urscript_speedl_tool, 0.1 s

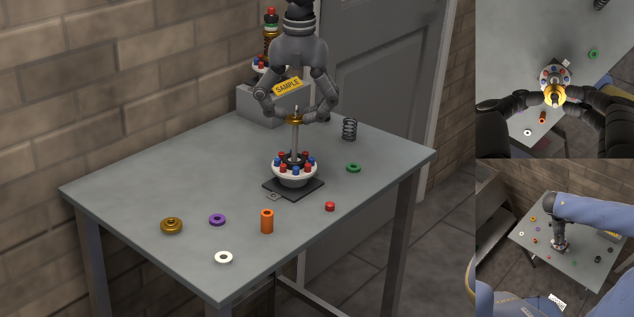R 109 527 1076, 0 100 1, 99 0 -15, 31, tips 0 -28 159, 15 25 160, -15 24 160. Camera 686, 0 50 87, 100 1 0

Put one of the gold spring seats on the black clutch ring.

speedl(in_tool([-0.003, -0.001, 0.146, 0.00, 0.00, 0.00]), a=5)
rq_move(228)
set_thumb([0.000, 0.000, 0.000])
set_index([0.000, 0.000, 0.000])
set_middle([0.000, 0.000, 0.000])
